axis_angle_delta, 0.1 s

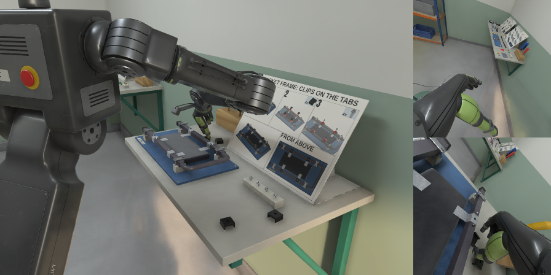R 530 -195 33, 21 -25 -94, 77 64 0, 24, tips 15 19 124, 15 74 125, 6 44 75, -10 40 66, -21 39 60. L 333 481 368, 57 -50 -65, -45 -85 27, 96, tips 15 12 123, 21 -106 124, 4 -106 125, -13 -107 122, -28 -104 102. Base. Camera -515 -598 467, 87 33 -37, 36 -93 0

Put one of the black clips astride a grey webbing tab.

right position: -0.1 0.1 -0.7; rotation: -0.74 -0.65 0.19 4.1; gripper: 2.4; thumb: 0.0 0.0 0.0; index: 0.0 0.0 0.0; middle: 0.0 0.0 0.0; ring: 0.0 0.0 0.0; little: 0.0 0.0 0.0
left position: 0.0 0.0 0.0; rotation: 0.67 -0.75 -0.01 0.1
base: 0.0 0.0 0.0
